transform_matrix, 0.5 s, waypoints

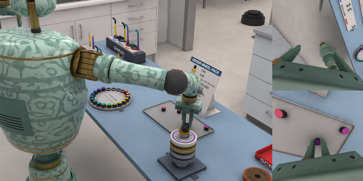R 357 -538 27, 0 0 -100, -2 -100 0, 19. L 394 483 336, 0 0 -100, 23 -97 0, 110. Base. Camera -941 -879 911, 80 37 -47, 42 -91 0
right matrix: 1.000 -0.025 -0.003 0.357 -0.025 -1.000 0.001 -0.538 -0.003 -0.001 -1.000 0.027; gripper: 0.019
left matrix: 0.973 0.230 -0.001 0.394 0.230 -0.973 0.000 0.483 -0.001 0.000 -1.000 0.336; gripper: 0.110
base: 0.000 0.000 0.000

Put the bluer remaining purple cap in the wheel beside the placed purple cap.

right matrix: 0.998 -0.065 0.000 0.374 -0.065 -0.998 0.004 -0.485 0.000 -0.004 -1.000 0.082; gripper: 0.000
